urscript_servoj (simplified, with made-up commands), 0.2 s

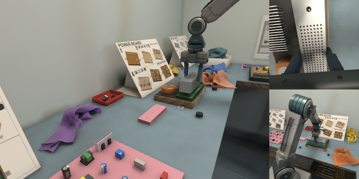R joints 38 23 37 115 -18 48 -81, 496 -55 899, 0 0 -100, -100 0 0, 48. Torso joints 443. Base. Camera 309 660 1105, 56 -76 -35, -81 -58 -4
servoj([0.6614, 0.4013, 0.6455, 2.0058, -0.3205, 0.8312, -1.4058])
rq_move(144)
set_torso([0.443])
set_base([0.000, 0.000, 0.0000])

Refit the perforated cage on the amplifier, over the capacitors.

servoj([0.6516, 0.4161, 0.6350, 2.0154, -0.3344, 0.8082, -1.3945])
rq_move(162)
